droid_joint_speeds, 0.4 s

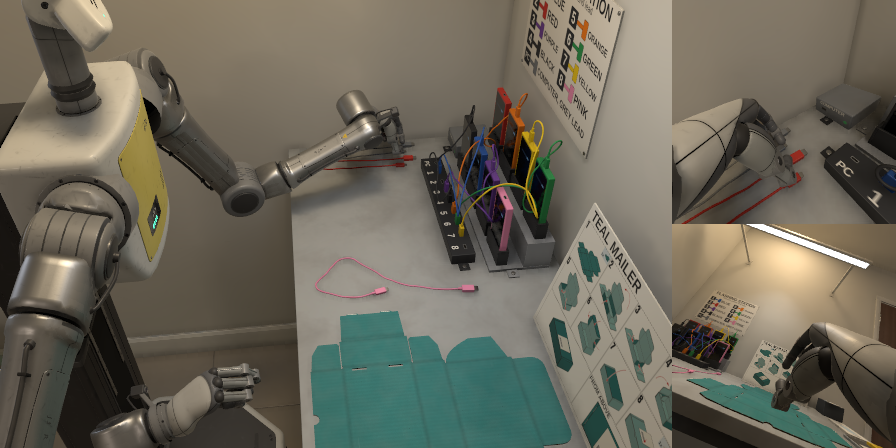R joints -15 69 -69 120 -111 -75 145, 275 -238 99, 84 31 -44, 47 -2 88, 9, tips 17 33 122, 18 68 124, 7 47 81, -11 44 71. L joints 19 13 17 90 -17 -73 70, 653 530 45, 43 -9 -90, -27 -96 -3, 9, tips 17 -33 122, 18 -69 124, 7 -47 80, -11 -43 71. Torso joints 803. Base. Camera 398 -912 1025, 3 76 -65, 100 -8 -4

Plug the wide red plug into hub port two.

[0.00, 0.00, 0.00, 0.00, 0.00, 0.00, 0.00, 0.91, 0.000, 0.000, 0.000, 0.000, 0.000, 0.000, 0.000, 0.000, 0.000, 0.000, 0.000, 0.000, -0.04, -0.01, -0.07, -0.10, -0.16, 0.01, 0.55, 0.91, 0.000, 0.000, 0.000, 0.000, 0.000, 0.000, 0.000, 0.000, 0.000, 0.000, 0.000, 0.000, 0.001, 0.000, 0.000, 0.000]
